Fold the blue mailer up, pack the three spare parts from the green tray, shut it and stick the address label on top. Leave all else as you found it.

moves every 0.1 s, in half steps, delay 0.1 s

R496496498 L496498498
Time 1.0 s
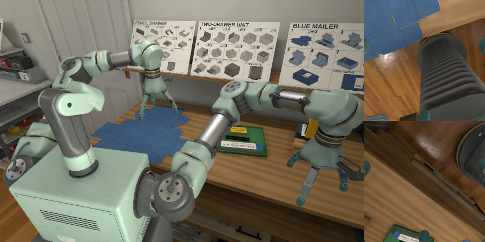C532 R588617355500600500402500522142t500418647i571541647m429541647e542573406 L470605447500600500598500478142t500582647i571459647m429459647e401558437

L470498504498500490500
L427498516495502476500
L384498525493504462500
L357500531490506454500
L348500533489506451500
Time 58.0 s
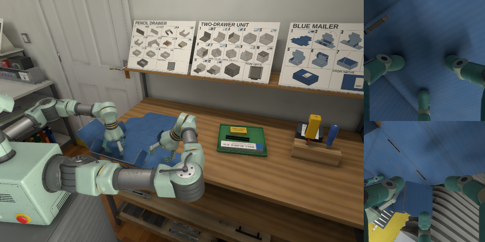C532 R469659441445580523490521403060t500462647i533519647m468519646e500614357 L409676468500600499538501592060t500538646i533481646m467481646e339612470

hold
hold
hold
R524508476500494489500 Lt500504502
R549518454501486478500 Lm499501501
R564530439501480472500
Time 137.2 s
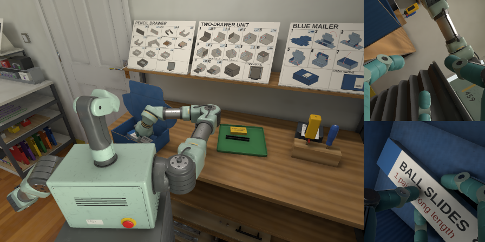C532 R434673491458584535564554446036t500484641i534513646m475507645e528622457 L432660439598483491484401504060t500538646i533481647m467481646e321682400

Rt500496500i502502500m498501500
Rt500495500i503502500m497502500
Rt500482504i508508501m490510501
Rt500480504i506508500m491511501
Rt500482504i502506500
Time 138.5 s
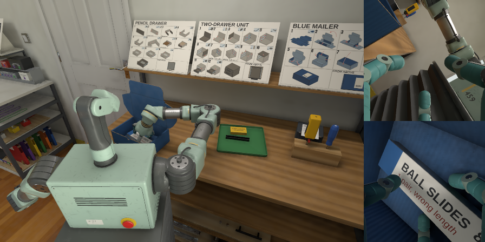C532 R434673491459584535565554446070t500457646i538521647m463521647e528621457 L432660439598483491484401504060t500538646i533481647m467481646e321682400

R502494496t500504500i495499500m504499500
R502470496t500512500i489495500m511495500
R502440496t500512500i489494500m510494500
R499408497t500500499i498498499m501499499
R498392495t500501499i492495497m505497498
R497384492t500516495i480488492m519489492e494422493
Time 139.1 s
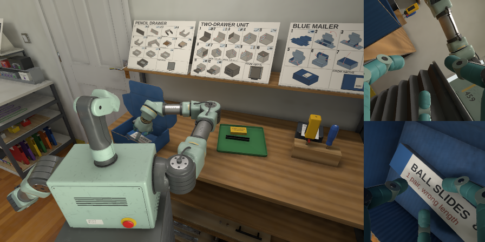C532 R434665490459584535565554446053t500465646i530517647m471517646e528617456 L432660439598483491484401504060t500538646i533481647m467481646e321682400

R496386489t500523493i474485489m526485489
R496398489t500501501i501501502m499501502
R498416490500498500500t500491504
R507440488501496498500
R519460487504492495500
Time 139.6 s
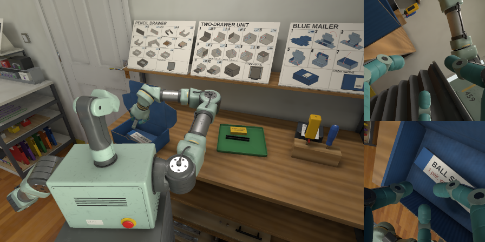C532 R433645489458584535565554447036t500472646i522513645m478513645e527603455 L432660439598483491484401504060t500538646i533481647m467481646e321682400

R540474478509484491500
R559482469513478486500
R580486457516470483500
R596486451518464479500
R609488445519462478500
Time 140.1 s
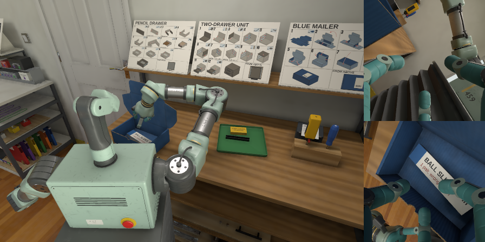C532 R442641484460585535575552459043t500470647i525515646m475515646e533598451 L432660439598483491484401504060t500538646i533481647m467481646e321682400

R617490442519460476500
R621492440517462477500
R622494442514466478500
R616494446511472481500
R611496453506480485500
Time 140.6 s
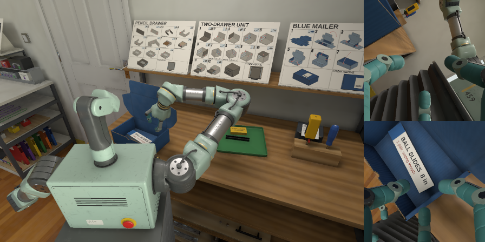C532 R464639473464586536589543485043t500470647i525515646m475515646e552596438 L433660439598483491484401504060t500538646i533481647m467481646e321682400

R604496458502488490500
R600500466499494493500
R597500473498498495500
R597504479495500496500
R600506485
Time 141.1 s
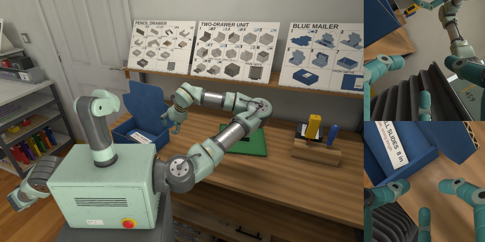C532 R484640466467588535592538492043t500470647i525515646m475515646e567599422 L433660439598483491484401504060t500538646i533481647m467481646e321682400

R603508491495500498500
R606510497495500498500e547528423
R607514501492500499500
R610516507492500499500
R611518512492500499500
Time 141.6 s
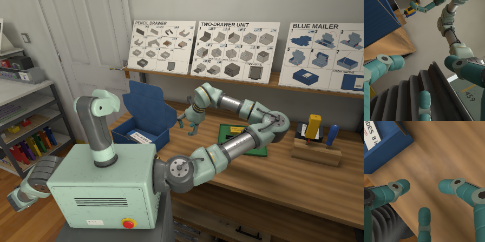C532 R504642465468589532593537491043t500470647i525515646m475515646e577605407 L433660439598484491484401504060t500538646i533481647m467481646e321682400

R615520518492502499500
R615522522491502500500
R618524526489502500500
R620526531488502501500
R621530534487502501500
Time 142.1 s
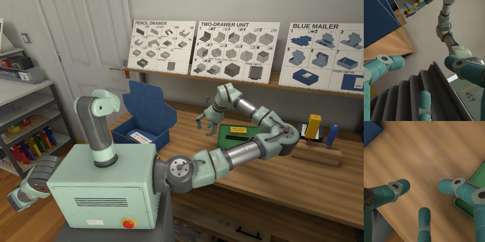C532 R526646469468591526592536488043t500470647i525515646m475515646e582610397 L433660439598484491484401504060t500538646i533481647m467481646e321682400

R623532539488502501500
R623532543487504501500
R623534548487504501500
R624536550486504502500e483488547
R624538555486504502500e476486564
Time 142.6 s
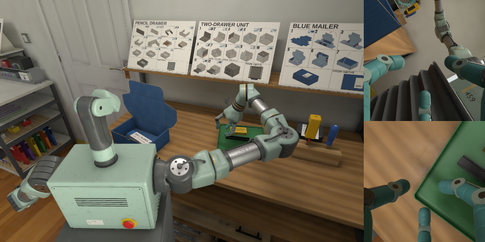C532 R550653476466592518591537483043t500470647i525515646m475515646e582613397 L433660439598484491484401504060t500538646i533481647m467481646e321682400

R621538553486506502500
R614534555486506502500
R591528542488506501500
R556516527
hold
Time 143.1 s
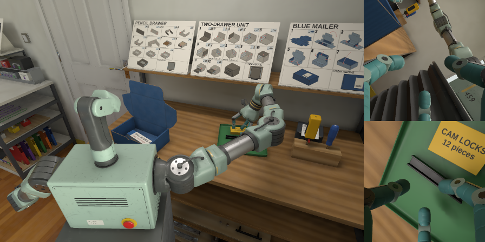C532 R572660486464593510590538476043t500470647i525515646m475515646e577611410 L433660439598484491484401504060t500538646i533481647m467481646e321682400

hold
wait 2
R498498499
hold
R494504499
R473528506
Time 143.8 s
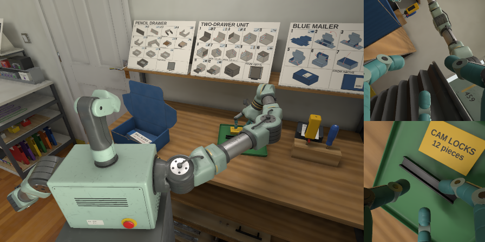C532 R574661487464593510590537476043t500470647i525515646m475515646e575610413 L433660439598484491484401504060t500538646i533481647m467481646e321682400

R457556509
R455568508
R467564505
R481546503500498500500
R489532500
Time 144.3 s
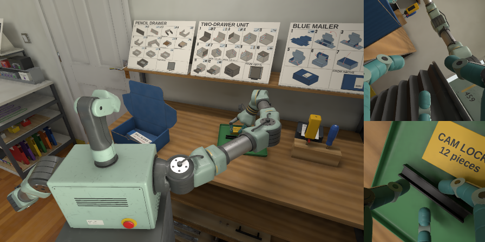C532 R568670489465593510590537476043t500470647i525515646m475515646e576615413 L433660439598484491484401504060t500538646i533481647m467481646e321682400

hold
R495512498
hold
R496510498497500501500i502501501
hold
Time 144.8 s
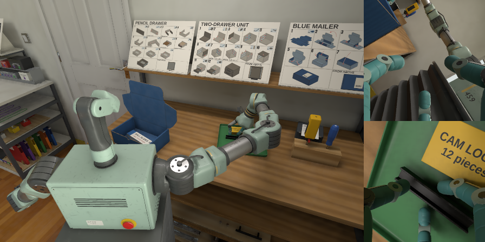C532 R567673489465593511590536476042t500470647i524514646m475515646e576616413 L433660439598483491484401504060t500538646i533481647m467481646e321682400

Ri504502502
hold
Rt500505500i497498501m503499501
Rt500512500i491495501m509495501
R498504499t500512500i490495500
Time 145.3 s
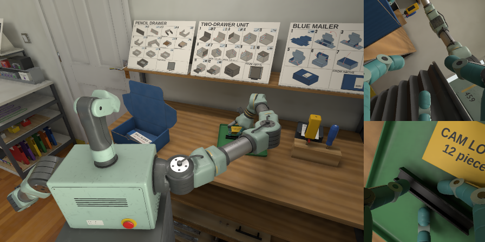C532 R567674489465593510590536476041t500471647i524514646m475514646e576616413 L433660439598483491484401504060t500538646i533481647m467481646e321682400

R499504497t500512500i489495500m510495500
R502504496t500502499i497499499m503500499
R504502495t500503498i494498497m506498497
R506502496t500505496i489496494m511496494
Rt500508496i486495493m513495493
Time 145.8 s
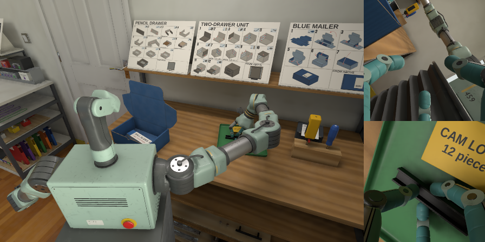C532 R567675489465593510590536476020t500483646i517507646m482507646e576617414 L433660439598484491484401504060t500538646i533481647m467481646e321682400

Rt500506497m513496494
hold
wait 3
R496496498t500499500
R495496498
hold
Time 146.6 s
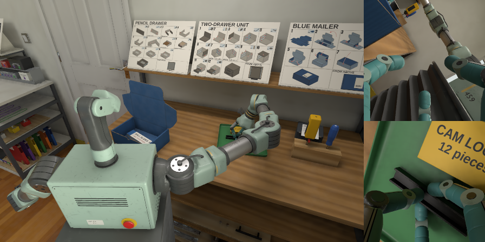C532 R568675489465593510590537476013t500491642i516505645m483505645e576617414 L433660439598484491484401504060t500538646i533481647m467481646e321682400

hold
hold
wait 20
R501478498
R503462497
R503448497
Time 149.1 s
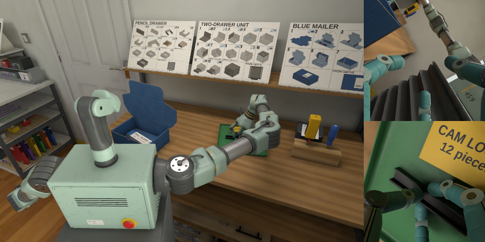C532 R568675489465593509590537476013t500490642i516505645m483505645e576617413 L433660439598484491484401504060t500538646i533481647m467481646e321682400

R502446496
R493450495
R486452492499502497500
R473452488497506497500
R460452482494510493500
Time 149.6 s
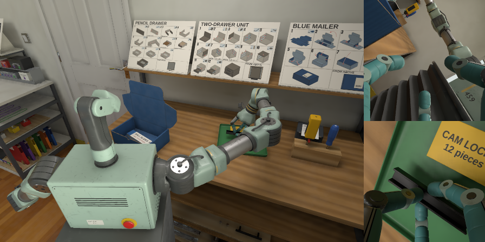C532 R568666488465593510590536476013t500490642i516505645m483505645e576613413 L433660439598484491484401504060t500538646i533481647m467481646e321682400

R442452477492514492500
R428452470491518490500
R414452467490522487500
R403452462489524484500
R391452460489528484500
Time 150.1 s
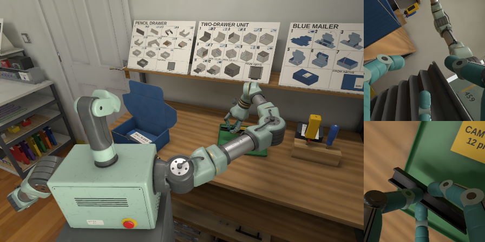C532 R558658484471595508589530466013t500490642i516505645m483505645e577609409 L433660439598484491484401504060t500538646i533481647m467481646e321682400

R381454458490530483500
R371456456488534482500
R364456455489536480500e470456539
R360458456489538480500
R356458456492540479500
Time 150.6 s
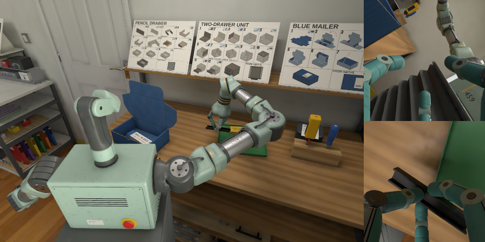C532 R536650477484598506583517447013t500490642i516505645m483505645e575604411 L433660439598484491484401504060t500538646i533481647m467481646e321682400

R355462458494542480500
R352462459494544478500
R352466463496544479500
R351466467498544479500
R353470472500544480500
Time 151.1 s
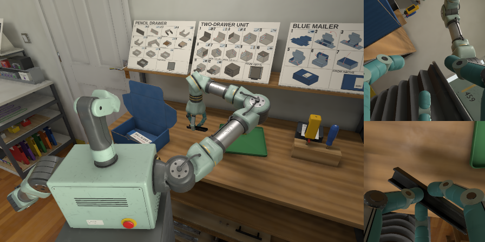C532 R509643470499600504567503426013t500490642i516504645m483505645e563594425 L433660439598483491484401504060t500538646i533481647m467481646e321682400

R356472476502544481500
R361476482505544483500
R367478489507544484500
R376482498508544486500
R384484506510542487500
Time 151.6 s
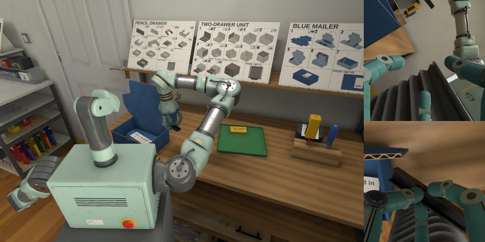C532 R482638466513599503543497410013t500490642i516504645m483505645e540585441 L433660439598483491484401504060t500538646i533481647m467481646e321682400

R394488517513540490500
R404490525514536493500
R413496534515534496500
R419500539516534498500
R424506543520532500500
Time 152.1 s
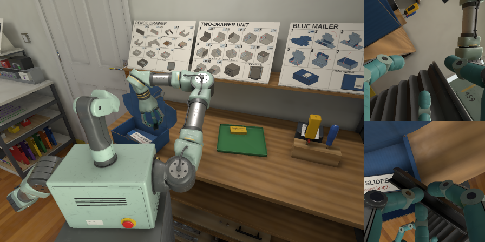C532 R461636470522597506518502402013t500490642i516504645m483505645e517581450 L432660439598483491484401504060t500538646i533481647m467481646e321682400

R425510546521532503500
R426514548524532506500
R427520551525532509500
R428524554526532511500
R429528556527530512500
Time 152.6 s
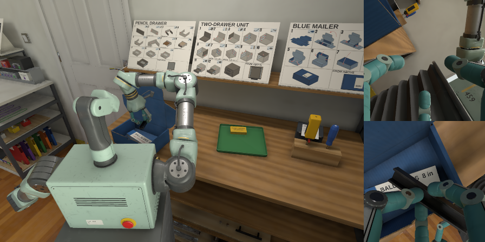C532 R446638480522596514496515401013t500490642i516504645m483505645e501582453 L432660439598483491484401504060t500538646i533481647m467481646e321682400

R430530559527530514500
R431534563528530517500
R433536569529530519500
R439536569528530521500
R456528550521522516500
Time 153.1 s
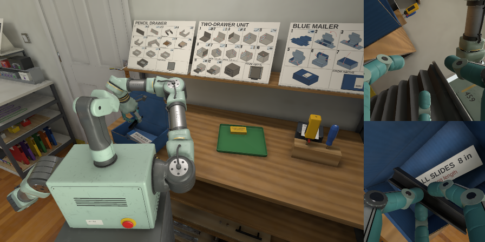C532 R433644492518595526474530408013t500490642i516504645m483505645e490590457 L432660439598483491484401504060t500538646i533481647m467481646e321682400

R476514529
hold
hold
hold
hold
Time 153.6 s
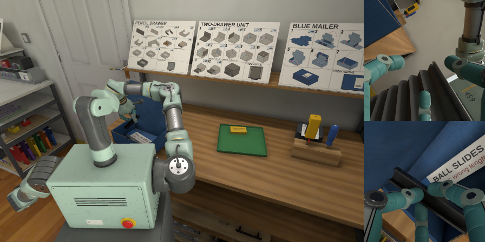C532 R427648499515593533463536414013t500490642i516505645m483505645e485594458 L432660439598483491484401504060t500538646i533481647m467481646e321682400

hold
hold
R505498498
hold
R505500498
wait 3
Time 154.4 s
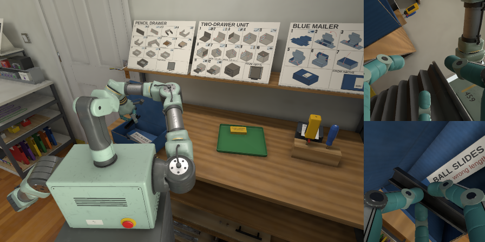C532 R427648499515593533464536414013t500490642i516505645m483505645e486595458 L432660439598483491484401504060t500538646i533481647m467481646e321682400

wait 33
R494510499
R488526501500498500500
R488548503
R496562505
R504572506
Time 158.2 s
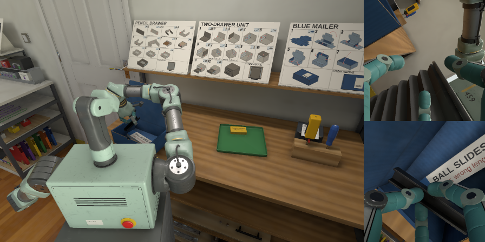C532 R426653500515593533464536414013t500490642i516505645m483505645e485597459 L432660439598483491484401504060t500538646i533481647m467481646e321682400

R508576508e507562514
R507572505e503560512
R504562502e502554510
R503548499
R503532499
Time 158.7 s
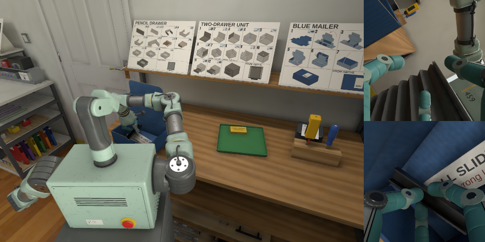C532 R426667501514593533464536414013t500490642i516505645m483505645e485607461 L432660439598483491484401504060t500538646i533481647m467481646e321682400

R503518497
hold
hold
Ri488498495
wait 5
Rt500499501i490498496m511498496
Rt500493502i497502498m504501498
Rt500484504i506507501m495507501
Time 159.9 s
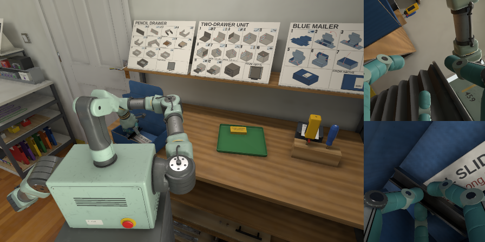C532 R426670501514593533464536414013t500490642i516504645m483504645e485610461 L432660439598483491484401504060t500538646i533481647m467481646e321682400

Rt500482504i511510502m490509502
R501498498i511511503m490510503
Rt500493501i511511503m490511503
Ri510511502m491511502
Ri509511502m492511502
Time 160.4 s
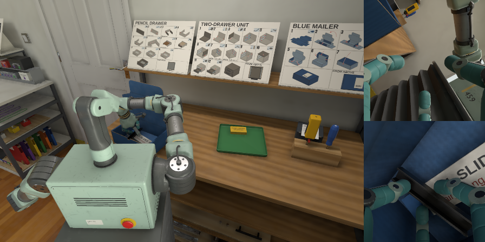C532 R427670502514593534464537414037t500471647i523510645m477510645e485610461 L432660439598483491484401504060t500538646i533481647m467481646e321682400

Ri508511503m492511503
Ri507510503m493510503
hold
Ri507509503m493509503
Rm493509503
hold
Ri506509503
R500498496t500492500i514513502m486513502
